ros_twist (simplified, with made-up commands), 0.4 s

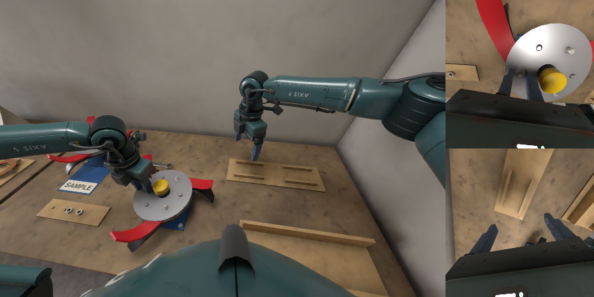R 511 -51 166, 0 1 -100, -87 -49 0, 98. L 359 261 118, 1 1 -100, -25 -97 -1, 26. Base. Camera 112 5 528, 73 4 -69, 6 -100 0

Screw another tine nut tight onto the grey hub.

right_twist: {linear: {x: 0.000, y: 0.000, z: 0.000}, angular: {x: 0.00, y: 0.00, z: 0.00}}
right_gripper: {position: 0.098}
left_twist: {linear: {x: -0.011, y: 0.078, z: 0.058}, angular: {x: 0.00, y: 0.00, z: 0.51}}
left_gripper: {position: 0.026}
cmd_vel: {linear: {x: 0.000, y: 0.000}, angular: {z: 0.000}}
